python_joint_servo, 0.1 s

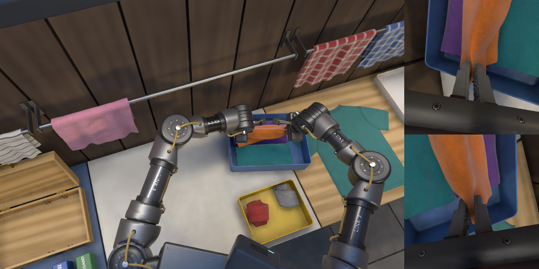R joints 95 19 -106 69 -64 -1 38, 692 -182 127, 28 7 -96, 93 22 29, 10. L joints 96 0 -107 70 -67 -5 84, 645 15 127, 31 -5 -95, -93 -22 -29, 8. Torso joints 695. Camera 82 76 1284, 41 8 -91, 19 -98 0
right.servo_j([1.658, 0.325, -1.857, 1.202, -1.123, -0.014, 0.668])
right.gripper.move(0.010)
left.servo_j([1.675, -0.002, -1.874, 1.220, -1.168, -0.083, 1.458])
left.gripper.move(0.008)
torso.move(0.695)

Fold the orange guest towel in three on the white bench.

right.servo_j([1.658, 0.323, -1.857, 1.197, -1.117, -0.017, 0.665])
right.gripper.move(0.006)
left.servo_j([1.678, 0.000, -1.876, 1.215, -1.165, -0.086, 1.451])
left.gripper.move(0.005)
